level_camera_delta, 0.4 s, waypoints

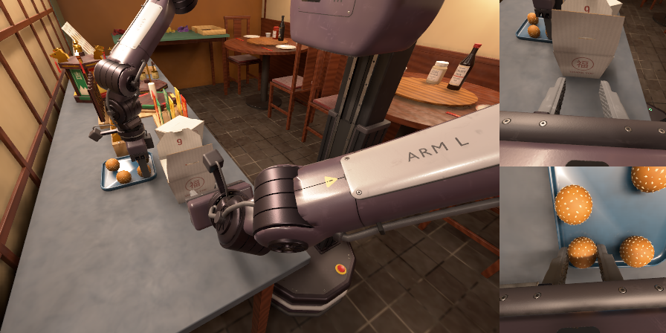R -324 450 556, 0 100 1, -48 -1 88, 38. L -86 341 348, -42 47 78, 88 0 48, 46. Base. Camera 1237, 1 61 79, 100 -2 0

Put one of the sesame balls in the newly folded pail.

R500470500500500500497 L500500500499501499500 B500500500
